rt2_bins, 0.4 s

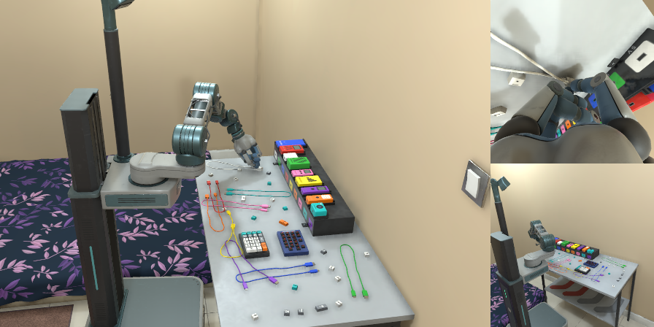R 510 362 29, 51 -17 -84, 80 -26 54, 0, tips 0 21 128, 9 0 153, 0 -19 96, -9 0 153. Base. Camera 322 -1707 1115, 6 89 -46, 100 -6 2

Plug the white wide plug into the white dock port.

0 128 128 128 128 128 128 255 128 128 128 154 128 138 128 128 128 103 128 138 128 128 128
